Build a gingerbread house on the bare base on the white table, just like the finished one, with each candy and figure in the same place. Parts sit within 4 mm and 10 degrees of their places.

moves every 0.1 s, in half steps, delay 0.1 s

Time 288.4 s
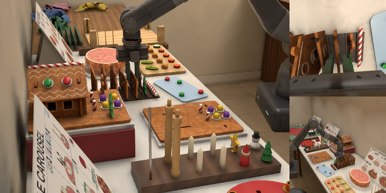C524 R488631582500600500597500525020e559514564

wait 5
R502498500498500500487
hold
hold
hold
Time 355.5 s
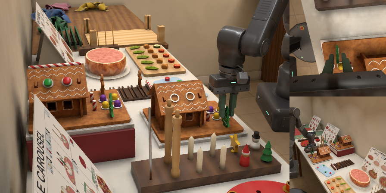C524 R562631509500600499403500475020e604492530

R502444502
R497424508
R489416517
R469416538
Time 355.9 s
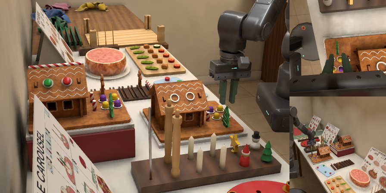C524 R560615511499600499403499475020e614487541

R452424559
R439442578
R430462587
R426478591
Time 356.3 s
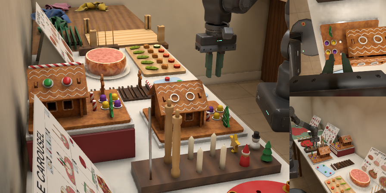C524 R550603524500600499403499475020e617485549

R424490593
R424500593
R424506593
R423512595
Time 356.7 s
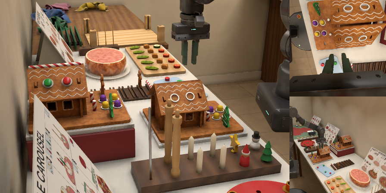C524 R531601547500600499403500475020e606487553

R425516595
R426520593
R426526591
R426530591
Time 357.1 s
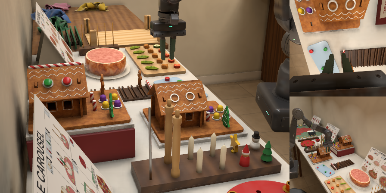C524 R515605568500600499403500475020e590493558

R426532591
R430538589
R434542582
R450542563
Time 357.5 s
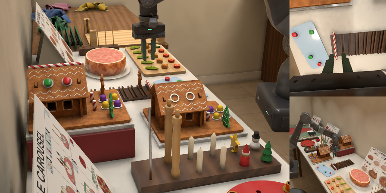C524 R500613588500600499403500475020e574502567

R469536540
R487522519
hold
hold
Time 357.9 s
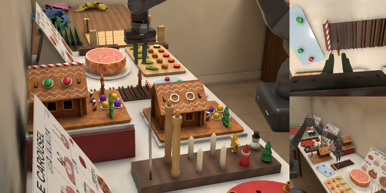C524 R495618593500600499403500475020e568506569

hold
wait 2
R502498496
hold
hold
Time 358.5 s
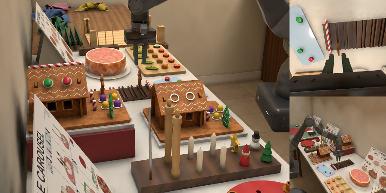C524 R496618593500600499403500475020e568506569

hold
R500520500502500500500
R498542500
R498550498
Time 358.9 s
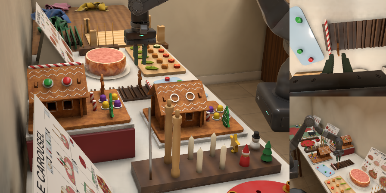C524 R495621593500600500403500475020e566508569

R500546498
R502538500
R502528500
R502514500
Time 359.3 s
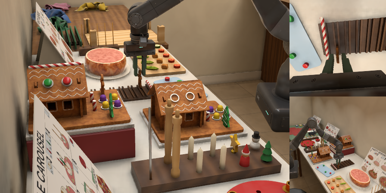C524 R495631593500600500403500475020e561512570

hold
hold
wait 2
R502500498500500500487
hold
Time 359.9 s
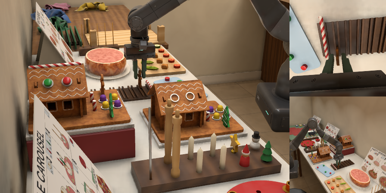C524 R495632593500600500403500475020e561512570

hold
hold
hold
hold
R502486500
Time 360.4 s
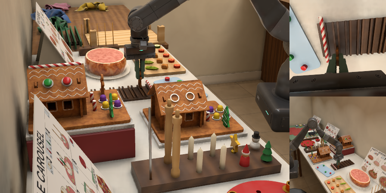C524 R495632593500600500403500475006e561512570

R504470498
R515454489
R532446476
R557450456
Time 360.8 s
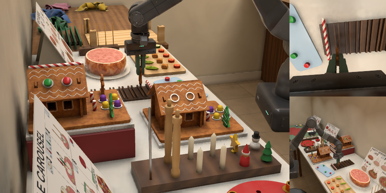C524 R497625591500600500403500475006e568507568

R578458437
R589470428
R593480428
R595490428
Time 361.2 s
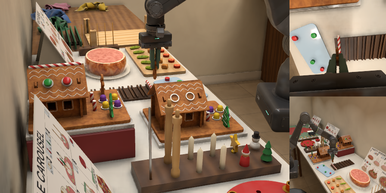C524 R512617579499600500403500475006e580498562

R595494426
R595500426
R595506426
R593512428
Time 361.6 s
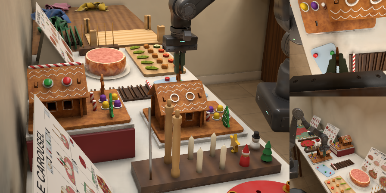C524 R535616560499600501403500475006e600489554

R587518434
R566526450
R540528467
R519518483
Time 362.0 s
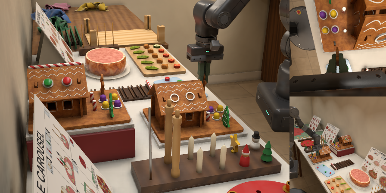C524 R550620548499600501403500475006e606487551

hold
hold
hold
hold
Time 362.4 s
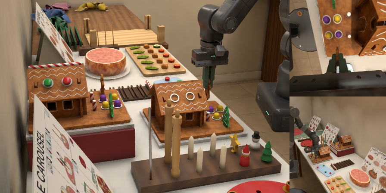C524 R552623546500600500403500475006e605488550

hold
hold
R500500502
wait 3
R500510500
R500518502
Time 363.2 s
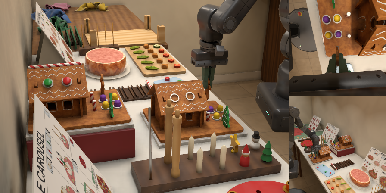C524 R552623546500600500403500475006e604488549

R500520502
R502518502
R502512500
R500508500
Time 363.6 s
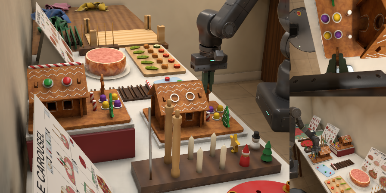C524 R552627546500600500403500475006e600490548

R502508500
R502508500
R500506500
hold
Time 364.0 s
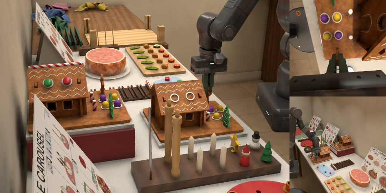C524 R552629546500600500403500475006e598490547

hold
R502506502
R502512502
hold
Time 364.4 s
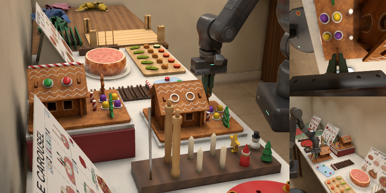C524 R552631546500600500403500475006e597491546

hold
hold
R500500500502500500514
hold
R500498502500500500500
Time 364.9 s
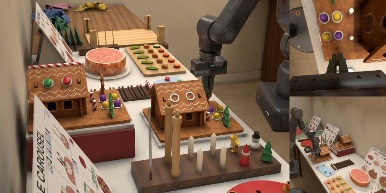C524 R552631546500600501403500475006e597491546

hold
hold
R502500500
hold
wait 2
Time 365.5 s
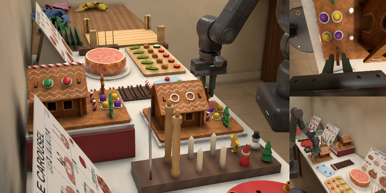C524 R552631546500600501403500475020e597491546

R500472500
R498446504500500500505
R483444519
R462454535
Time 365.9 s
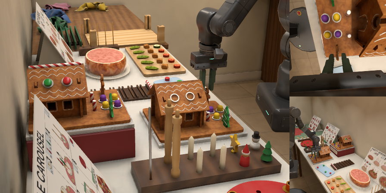C524 R550622548500600501403500475020e604488550

R436474556
R419496571
R413510576
R412514578
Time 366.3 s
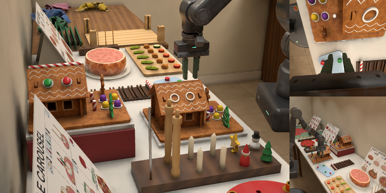C524 R534620562500600500403501475025e594491555

R412520578
R415526576
R417532573
R423536567
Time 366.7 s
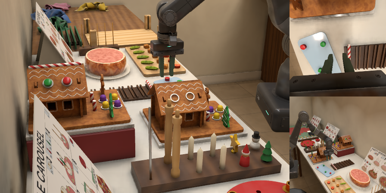C524 R517624578501600500403501475025e581497561

R442538550
R466534532
R485520515
hold
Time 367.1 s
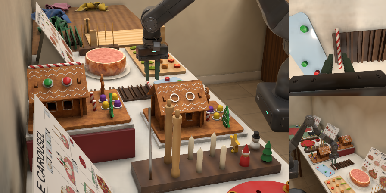C524 R506632588501600500403501475025e567507567

hold
hold
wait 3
R502498498
hold
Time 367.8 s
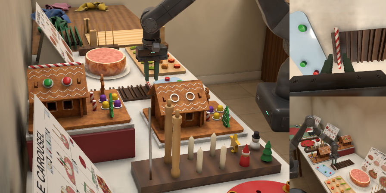C524 R506632588500600501403500475025e567507567

hold
hold
R500516500498500500500
R498534498
R498536498
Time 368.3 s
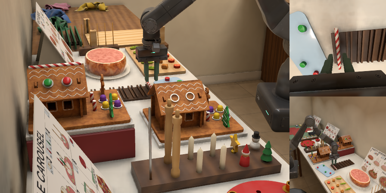C524 R506635588500600500403500475025e565509567

R500524500
R502512500
hold
hold
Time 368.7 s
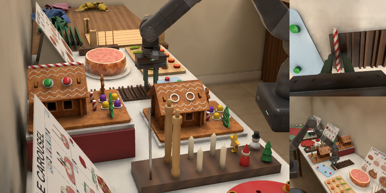C524 R506640588500600500403500475025e563511567

R502498500
R502498500500500502484
hold
hold
hold
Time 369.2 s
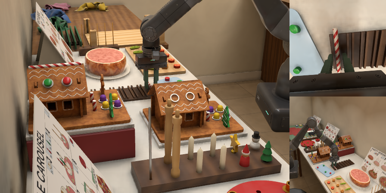C524 R506640588500600500403500475017e563511567

hold
hold
R505478490500506500500
R509458479500516500500
R517444453500530500500
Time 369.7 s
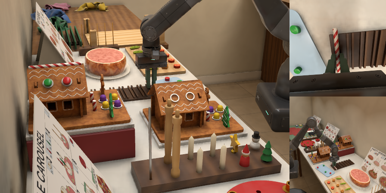C524 R506638587500600500403500477010e564510567

R523440429500546500500
R528440416500556500500
R530442412500558498500
R530444410498560498500
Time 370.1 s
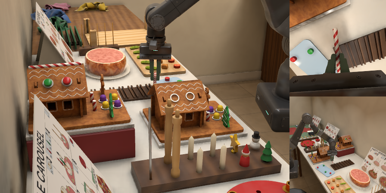C524 R511624570499600500401499515010e578499557

R530448408498562500500
R532450408500562500500
R532452406500562500500
R532454406498564500500
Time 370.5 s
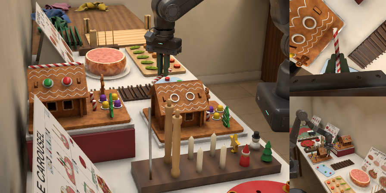C524 R517612549499600501419499558010e590494549

R532458406498564500500
R530464406498564500500
R530470410498560500500
R523486429498546498500
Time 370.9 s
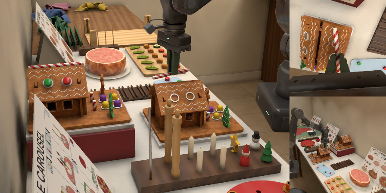C524 R523604531499600501451499587010e597491545

R515502455498532498500
R507506478500516500500
R504502494500504500500
hold
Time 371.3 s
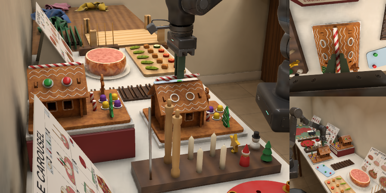C524 R526603519500600501475499597010e598491541

R500498504498500500500
hold
R502500502
R502504500
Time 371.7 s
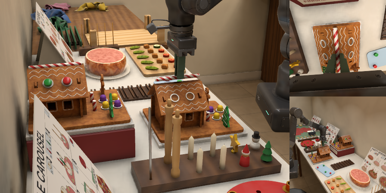C524 R526603519500600500475500597010e598491541

R502508500
R502510500
R504510502
R502508502
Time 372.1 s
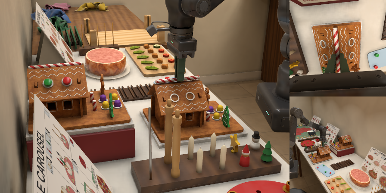C524 R526606519500600500475500597010e597492541

R502504502
hold
hold
hold
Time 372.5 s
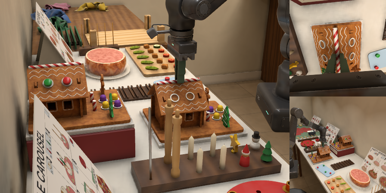C524 R526607519500600500475500597010e597492541

hold
hold
hold
hold
R502498502500500500511
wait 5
